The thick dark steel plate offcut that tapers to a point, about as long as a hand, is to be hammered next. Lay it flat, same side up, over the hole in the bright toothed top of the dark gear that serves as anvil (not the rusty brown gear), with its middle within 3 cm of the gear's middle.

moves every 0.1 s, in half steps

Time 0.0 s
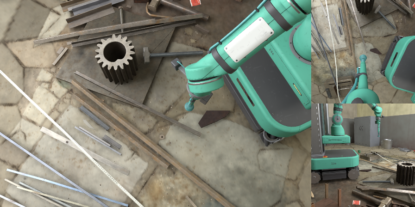C572 R518758331494600504560500580040e591626366

R500498500
R503504503
R508514506
R518534510499500499500
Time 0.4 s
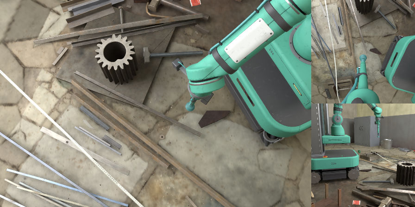C572 R519760332495600504560500580040e591626366

R528554514
R537572520496500499500
R545584523493500499500
R547590524
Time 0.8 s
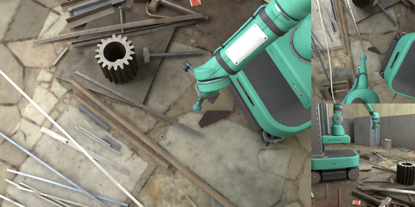C572 R528777336496600501560502580040e589629366

R545592523496500499500
R545594523496500499500
R544594524
R541594521
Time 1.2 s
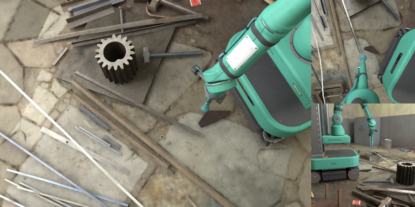C572 R537799341497600499560503580040e583637364

R540594520
R537594520
R535596518
R534598517
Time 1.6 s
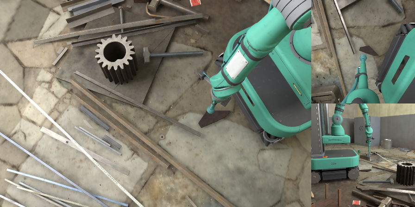C572 R546821346497600499560502580040e574650359

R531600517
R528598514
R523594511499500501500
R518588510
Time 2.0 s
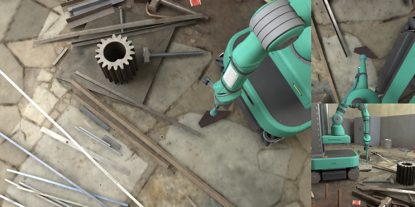C572 R551843349498600499560502580040e566669355

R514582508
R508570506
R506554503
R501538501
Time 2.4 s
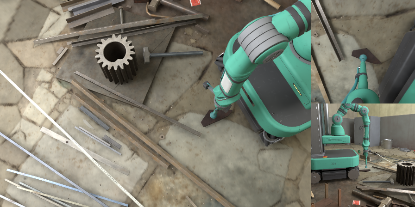C572 R553858350497600499560503580040e562684354

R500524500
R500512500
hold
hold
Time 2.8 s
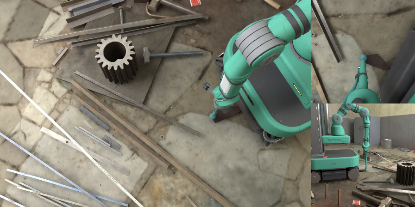C572 R553860350497600498560503580040e561688353

hold
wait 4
R507496501
R514494506
R524494510
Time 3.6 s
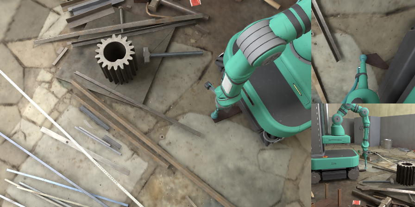C572 R555860350497600498560503580040e561687353

R535494513
R545496517
R548498520
R541500515
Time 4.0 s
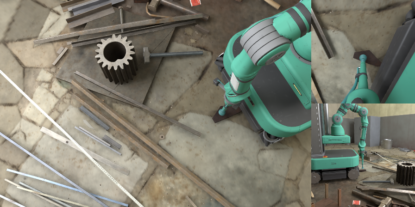C572 R565859354497600499560503580040e564687353

R533502513
R523504508
R513502504
R506500503
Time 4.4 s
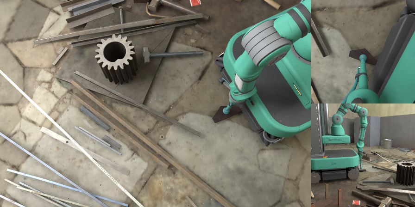C572 R569860356497600498560503580040e565688353

hold
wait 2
R499500499500500500460
R500506500
R499510501
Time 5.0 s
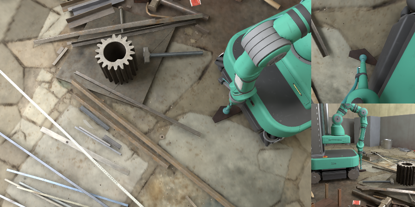C572 R569861356497600499560503580040e565688353

R499510501
R500508500
R500510500
R500510500
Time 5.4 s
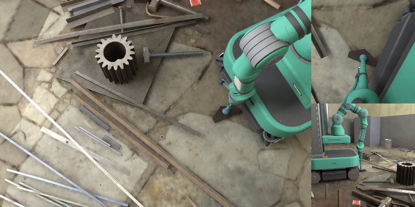C572 R569863356497600499560503580000e564691353

R500510500
R500508500
R500510500
R500510500
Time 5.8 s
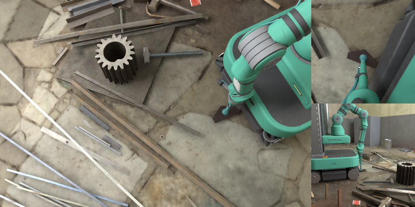C572 R569866356497600499560503580000e563694353

R500498500
hold
hold
hold
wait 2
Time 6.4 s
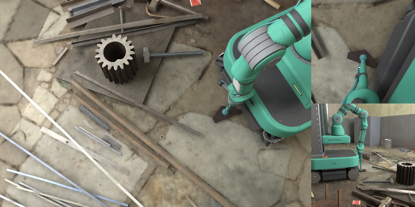C572 R569866356497600499560503580000e563694353

R492494497
R484490493
R467490485
R456494479
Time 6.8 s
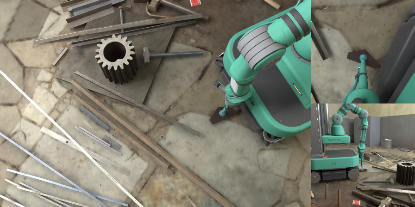C572 R564865354497600499560503580000e563693353

R448494473
R445490473
R450478476
R456462479
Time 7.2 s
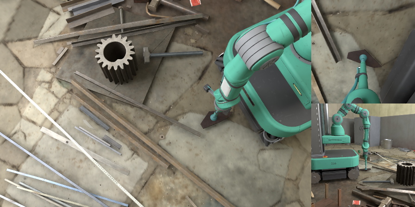C572 R553862348497600499560503580000e561691352

R465436485
R470420493
R460414506
R449416520
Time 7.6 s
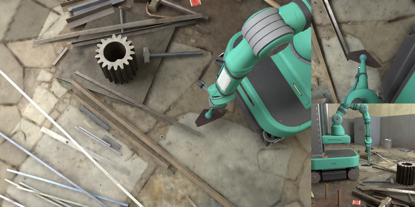C572 R545846348496600498560503580000e562676355

R435422531
R427432543500502500500
R422442550501506499500
R422448552503510500500
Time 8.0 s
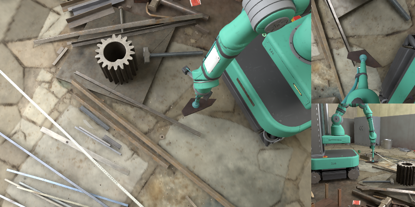C572 R528832357497600499562503578000e561665366

R421448554501512501500
R419448552501514501500
R419448552500514500500
R422450552501516499500
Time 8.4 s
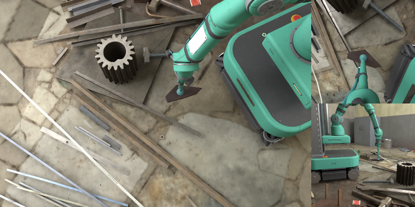C572 R511821369498600499570503571000e558660375

R419450552500518500500
R418450551501518501500
R418452554501518501500
R417454555500518500500
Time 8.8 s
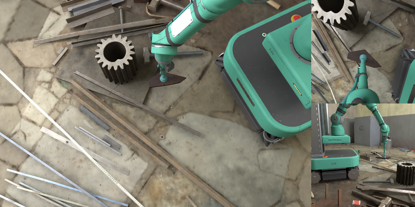C572 R493811381498600500579502561000e555659383

R417460555500518500500
R415464554500518500500
R415468557500516500500
R414472558500516500500
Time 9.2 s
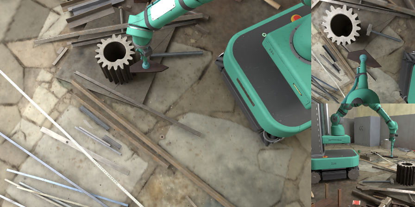C572 R474804394499600499587501550000e548663390

R412478557501514501500
R412484557501512501500
R421492554500510503500
R428498547500510503500
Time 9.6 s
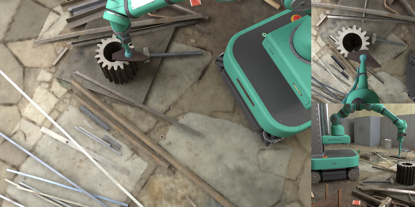C572 R456802406499600500591501542000e540676396

R435500543
R442504538500502500500
R449508534
R458514528
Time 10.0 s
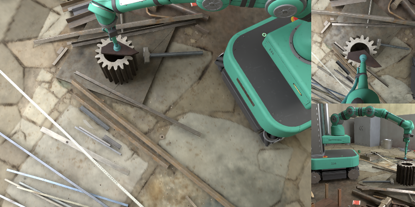C572 R444804414500600499592500540000e534693401

R465516521
R480516511500500503500
R492512506
hold
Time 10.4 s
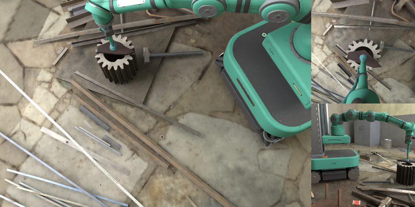C572 R440808416499600499592501540000e532704402

hold
hold
hold
R500498500
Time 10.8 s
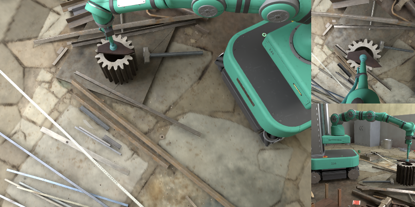C572 R440808416499600499592501540000e532704402

R497500500e497504500
R496504501e496512501
R494504503e496514501
R494506503
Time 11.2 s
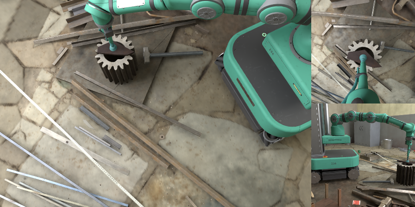C572 R439810417499600499592501540000e532706402

R494504503
R499508501
R500508500
R497504500
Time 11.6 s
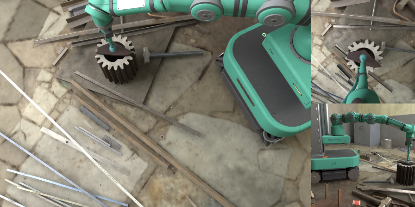C572 R439812417499600499592501540000e531710403

R500506500
R500508500
R500506500
R500496500500500500500
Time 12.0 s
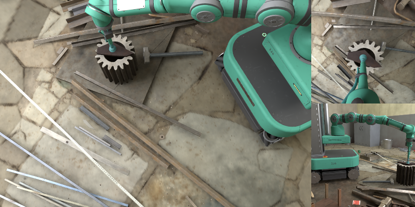C572 R439813417498600500592502540000e531711402

R503496500
hold
hold
hold
hold
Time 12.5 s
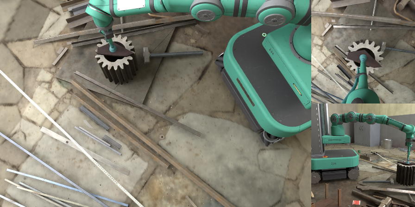C572 R439813417498600500592502540000e531710402

R500500500499500499530
hold
hold
R503500500
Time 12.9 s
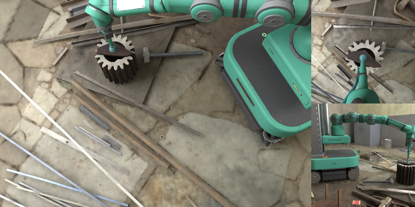C572 R439813417498600499592502540040e531711403

hold
hold
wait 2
R500496500
R500490500
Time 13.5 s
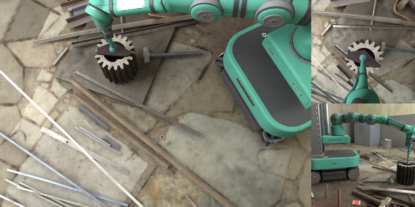C572 R439813417499600499592501540040e531711403

R500482500501500501500
R500476500503500506500
R501474499503500511500
R501472499503500514500
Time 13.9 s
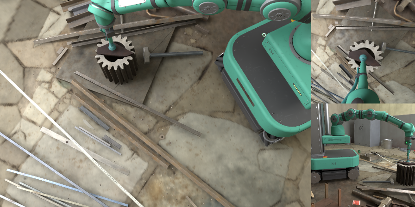C572 R439809417493600501592506540040e532699402

R503472500503500514500
R504472499503500517500
R504468499503500523500
R507464499504500524500
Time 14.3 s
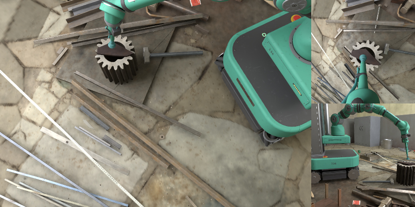C572 R440803417478597503590519540040e538682401

R508464500504500527500
R507464499504500530500
R510464499506500531500
R513464499504500533500
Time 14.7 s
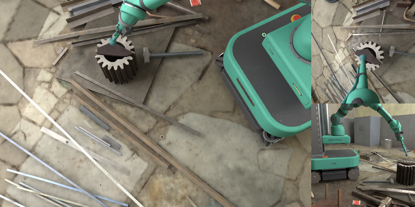C572 R442795416456590507583537541040e547666400

R514464497504500533500
R516464499507500533500
R517464497506500534500
R520464494504500533500
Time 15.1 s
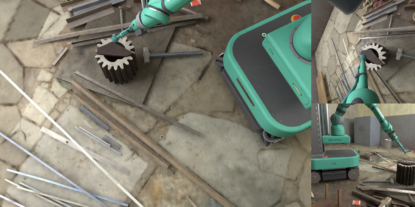C572 R446788416435576510572555543040e556658398

R524462496506500531500
R525464497506500528500
R521472496503500520500
R514482497501500513500
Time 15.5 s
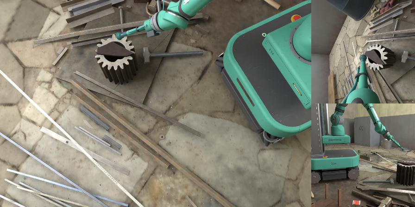C572 R451781415423563512561566544040e563654397

R507490499
hold
hold
hold
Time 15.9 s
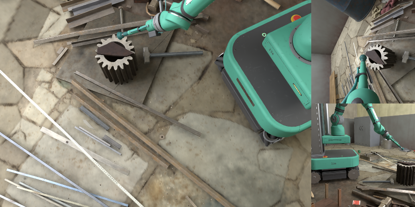C572 R451781415422561512560567544040e564654397

hold
hold
hold
hold
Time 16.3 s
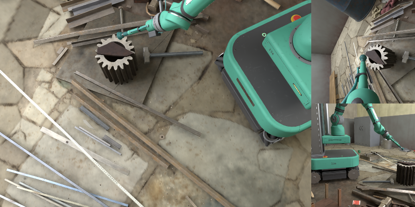C572 R451781415422562512560567544040e564654397

done
